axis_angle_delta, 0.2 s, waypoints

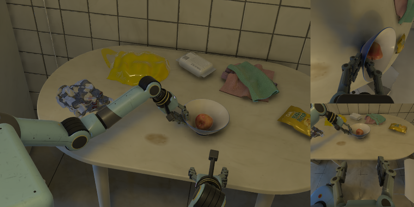R 599 -162 211, 55 62 -56, 74 -67 -1, 79. L 772 173 69, 56 -27 -79, 71 -33 62, 4. Camera 15 -732 1234, 41 61 -68, 83 -55 1

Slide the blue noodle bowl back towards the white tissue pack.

right position: 0.0 0.0 0.0
left position: 0.9 3.7 0.0; rotation: 0.68 0.13 0.73 1.0; gripper: 0.0
